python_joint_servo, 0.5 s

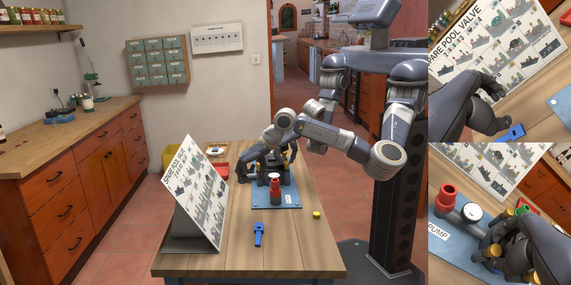R joints -23 23 -23 113 -27 -115 49, 409 -33 112, 0 1 -100, 95 -32 0, 21, tips 11 27 124, 24 63 125, 6 62 125, -10 43 56, -22 42 51. L joints 34 68 -62 79 55 -74 9, 620 148 165, 0 0 -100, -91 42 0, 34, tips 15 -23 125, 24 -71 125, 6 -71 125, -10 -41 66, -21 -39 60. Torso joints 566. Base. Camera 923 1073 659, -18 -92 -34, -97 23 -10
right.servo_j([-0.407, 0.409, -0.401, 1.978, -0.463, -2.004, 0.856])
right.gripper.move(0.021)
right.move_thumb(0.011, 0.027, 0.124)
right.move_index(0.024, 0.063, 0.125)
right.move_middle(0.006, 0.062, 0.125)
right.move_ring(-0.010, 0.043, 0.056)
right.move_little(-0.022, 0.042, 0.051)
left.servo_j([0.590, 1.190, -1.081, 1.371, 0.965, -1.291, 0.153])
left.gripper.move(0.034)
left.move_thumb(0.015, -0.023, 0.125)
left.move_index(0.024, -0.071, 0.125)
left.move_middle(0.006, -0.071, 0.125)
left.move_ring(-0.010, -0.041, 0.066)
left.move_little(-0.021, -0.039, 0.060)
torso.move(0.566)
base.move(0.000, 0.000, 0.000)

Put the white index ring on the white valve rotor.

right.servo_j([-0.528, 0.447, -0.013, 2.009, -0.307, -1.858, 0.331])
right.gripper.move(0.033)
right.move_thumb(0.014, 0.022, 0.124)
right.move_index(0.024, 0.070, 0.125)
right.move_middle(0.006, 0.071, 0.125)
right.move_ring(-0.010, 0.041, 0.061)
right.move_little(-0.021, 0.039, 0.055)
left.servo_j([0.590, 1.189, -1.081, 1.371, 0.964, -1.291, 0.153])
left.move_thumb(0.015, -0.022, 0.125)
left.move_middle(0.006, -0.072, 0.125)
left.move_little(-0.022, -0.039, 0.060)
